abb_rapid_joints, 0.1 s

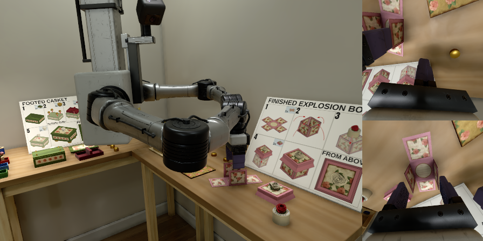R joints 79 49 -82 116 83 -93 60, 467 -212 879, 1 0 -100, -10 99 0, 71. L joints 89 11 -94 93 89 -72 89, 490 -87 886, 3 -24 -97, -11 96 -24, 0. Torso joints 310. Base. Camera 316 -1012 1207, -3 98 -22, 100 2 -5
T_ROB_R: MoveAbsJ [78.5,49.0,-81.6,115.6,82.8,-92.8,59.9], vmax, fine, tool0;
T_ROB_R: g_MoveTo 70.5;
T_ROB_L: MoveAbsJ [88.9,10.6,-94.1,93.4,88.6,-71.7,89.3], vmax, fine, tool0;
T_ROB_L: g_MoveTo 0.0;
Set_torso [310.1];
Set_base [0.0,0.0,0.0];

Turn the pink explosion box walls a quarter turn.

T_ROB_R: MoveAbsJ [78.5,48.9,-81.6,115.5,82.9,-93.0,59.7], vmax, fine, tool0;
T_ROB_R: g_MoveTo 81.5;
T_ROB_L: g_MoveTo 0.2;
Set_base [0.0,-0.1,0.0];
